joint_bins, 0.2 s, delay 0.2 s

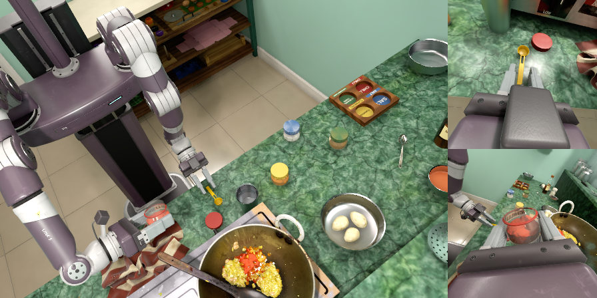R joints 2 61 42 33 -107 -85 -162, 539 5 286, -11 96 -26, 88 22 43, 63. L joints -2 76 69 60 0 -85 0, 386 179 19, 86 -3 -51, -3 -100 1, 30. Torso joints 902. Base. Camera 1008 33 1050, -56 22 -80, 55 82 -16

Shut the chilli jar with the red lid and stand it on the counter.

128 128 128 128 128 128 128 148 125 95 131 155 129 146 130 81 128 128 128 128
